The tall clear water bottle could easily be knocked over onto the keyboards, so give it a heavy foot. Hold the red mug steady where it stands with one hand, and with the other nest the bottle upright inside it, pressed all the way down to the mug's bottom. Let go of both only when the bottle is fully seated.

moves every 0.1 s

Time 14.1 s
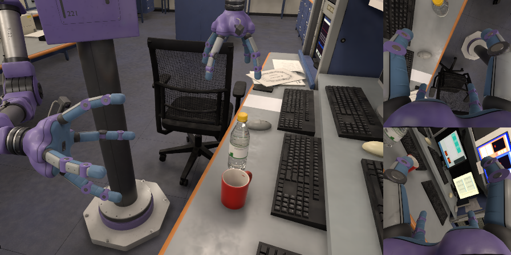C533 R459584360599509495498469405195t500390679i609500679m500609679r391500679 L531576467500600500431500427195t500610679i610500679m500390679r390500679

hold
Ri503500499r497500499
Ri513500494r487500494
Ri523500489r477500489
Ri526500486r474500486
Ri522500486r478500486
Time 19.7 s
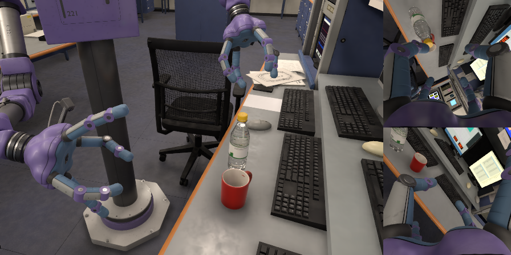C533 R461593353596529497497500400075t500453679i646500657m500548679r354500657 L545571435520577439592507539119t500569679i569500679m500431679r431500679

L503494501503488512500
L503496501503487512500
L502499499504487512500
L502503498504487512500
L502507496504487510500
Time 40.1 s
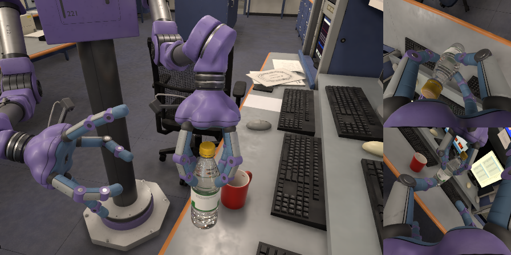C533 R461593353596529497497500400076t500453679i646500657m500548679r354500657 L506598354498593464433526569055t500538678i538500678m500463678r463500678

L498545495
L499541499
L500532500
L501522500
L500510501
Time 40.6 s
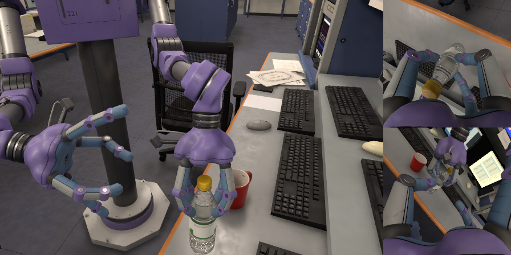C533 R461593353596529497497500400076t500453679i646500657m500548679r354500657 L506618352498593463433526569055t500538678i537500678m500463678r463500678

L500502501
hold
hold
L500501500
L500504500
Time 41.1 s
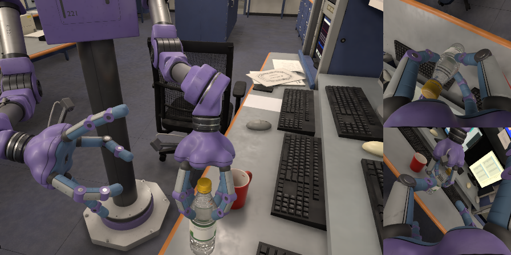C533 R461593353596529497497500400076t500453679i646500657m500548679r354500657 L506619353498593463433526569055t500538678i537500678m500463678r463500678

L500506500i474501488
L500505500
hold
L500503501
hold
hold
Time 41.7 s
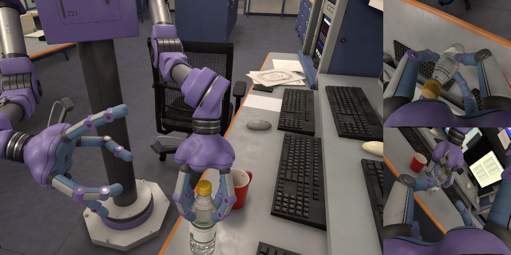C533 R461593353596529497497500400076t500453679i646500657m500548679r354500657 L506621352498593462433527569055t500538678i538500678m500463678r463500678

Lt500491496i486500495m500513495r514500494
Lt500499500i499500500m500501500r501500500
Lt500502500i502500500m500498500r498500500
Lt500504500i504500500m500496500r496500500
Lt500511500i510500500m499489500r489501500
L500501501t500524500i525500500m499474500r475501500
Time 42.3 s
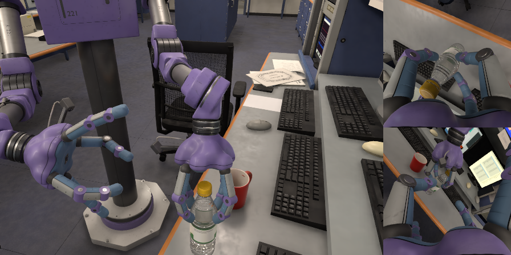C533 R461593353596529497497500400076t500453679i646500657m500548679r354500657 L506621353498593462433527569066t500543678i543500678m501458678r458500678

L500493501t500532501i534500500m499461499r467500501
L500483501t500537501i538500500m500461500r462500501
L499472503t500528500i529500500m500471500r470500500
L500462505m500485500
L500454508
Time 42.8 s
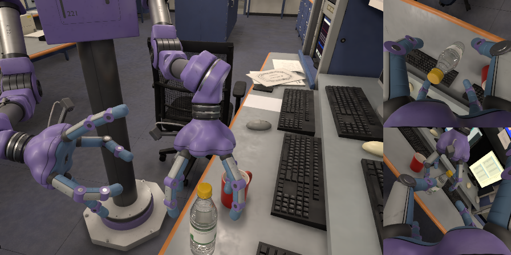C533 R461593353596529497497500400076t500453679i646500657m500548679r354500657 L506610354498593462433527569156t500588679i587500679m500412679r413500679

L503452510500501501500
L511467514496504503500
L521485518491507505500r499500500
L527500522488509506500
L529505522486509506500
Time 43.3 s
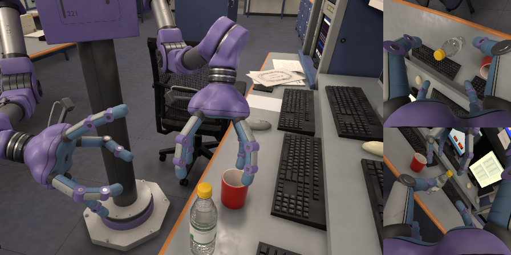C533 R461593353596529497497500400076t500453679i646500657m500548679r354500657 L513596362490587452437532571159t500589679i589500679m500411679r411500679

L530510524485509506500
L530513525485509506500
L528516528485509506500
L526518530485509507500
L525520532484508507500
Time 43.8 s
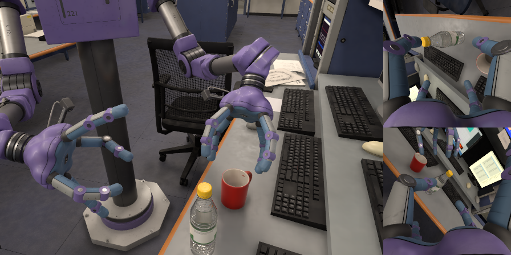C533 R461593353596529497497500400076t500453679i646500657m500548679r354500657 L526602375472570434445545570159t500589679i589500679m500410679r411500679

L523521533484507506500
L519520533485505506500
R501501500 L516519532485504506500
R508503500 L514517530485504505500
R517506499 L512515528486503505500
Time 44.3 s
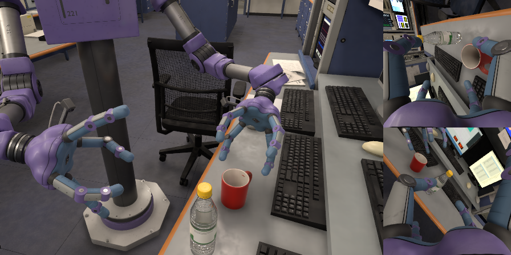C533 R462593353596529497497500400076t500453679i646500657m500548679r354500657 L535611392460546421447558561159t500589679i589500679m500410679r411500679

R529509499 L509514526486502505500
R538512499 L507513524486502504500
R542515500 L507512522487501503500
R540515499 L505511519488501503500
R532512499 L503509514491501503500
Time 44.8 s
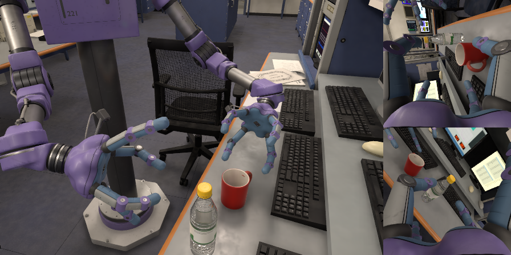C533 R481600353596529497497500400076t500453679i646500657m500548679r354500657 L539617404455523414444568547159t500589679i589500679m500410679r411500679

R523508499 L502507509494501502500
R511504500
R504501500 L500501502499500500500
hold
hold
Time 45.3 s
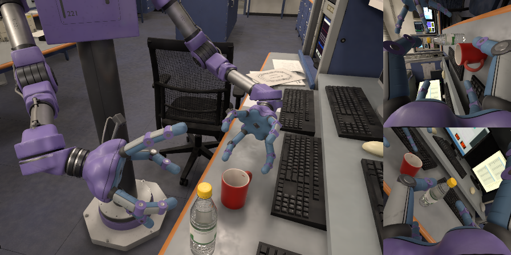C533 R487602353596529497497500400076t500453679i646500657m500548679r354500657 L540618406454518413443570544159t500589679i589500679m500410679r410500679

hold
R505502499t500511500m500489500 L497506494
R512504498500501500500t500504499i499500501m500493498r501500501 L494512488
R521506496500502500500t500503500i501500500m500496500r499500500 L490521481
R527508496500502500500t500502500m500498500 L487526476
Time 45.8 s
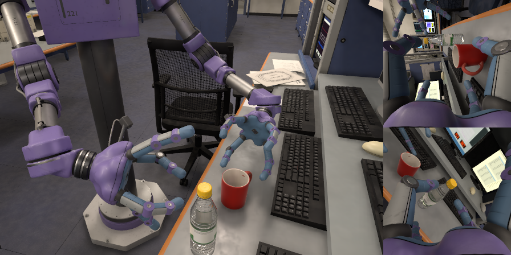C533 R492604352596529496496500400063t500458678i646500657m500541678r354500657 L537623402454518413443570544159t500589679i589500679m500410679r410500679

R527508497500502500500t500509498i497500503m500489497r503500503 L485525474
R522508498t500503500i499500501m500496500r501500501 L486519476500500500500
R517505499t500501500m500496499 L490512481
R513503498t500507498i498500502m500489496r503500502 L494508486
R506502499t500502500i500500499m500497500r500500499 L497504493
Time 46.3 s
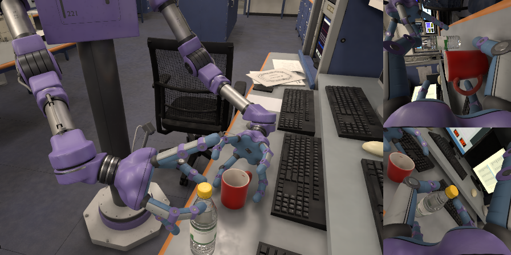C533 R503607351596529494494500400050t500464678i646500658m500534677r355500658 L531632391454517413443570544159t500589679i589500679m500410679r410500679

Rt500508497i497500503m500488496r503500502
R500501500t500496502i502500498m500508503r497500497
Ri504500496 L500500501
Ri503500497
Lt500484501m500494500r512500501
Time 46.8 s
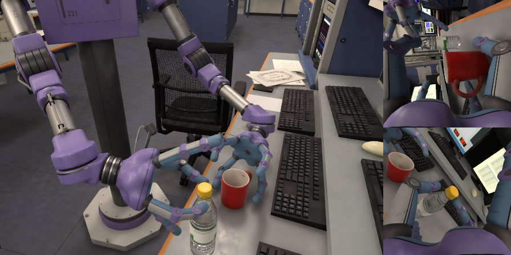C533 R504607351596529494494500400052t500464678i645500658m500536678r355500658 L531633390454517413443570544159t500589679i589500679m500410679r410500679

Rm500501501r499500500 Lm500488497
Lt500486501m500488497r512500501
Lt500491499m500488497r512500500
Lt500494499m500488497r512500500
Lm500488496r512500500
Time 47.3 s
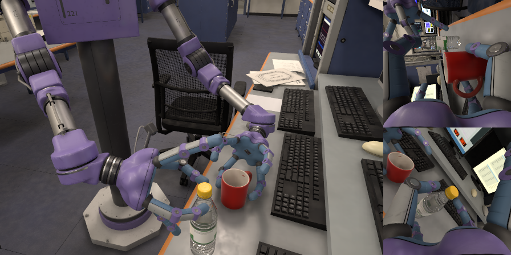C533 R504607351596529494494500400054t500463679i646500658m500537679r354500657 L531633390454517413443570544156t500570679i589500679m500395676r428500680

Lm500488496r510500499
Lt500501500m500488495r506500499
Lt500501500m500488495r504500499
Lm500488494r505500499
Lm500490495r507501499
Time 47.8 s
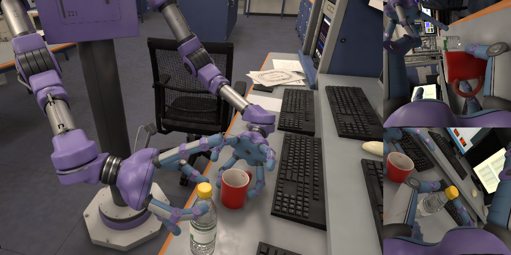C533 R504607351596529494494500400054t500463679i646500658m500537679r354500657 L531633390454517413443570544173t500570679i589500679m500377669r436500679

Lm500493496r507501499
Lt500498500m500495498r507501499
Rt500504500m500495500 Lt500495499m500495498r505501499
R500501499 L497501499t500493498r504502500
R501502498t500504500m500495500 L494502499t500493498m500495498r502502500
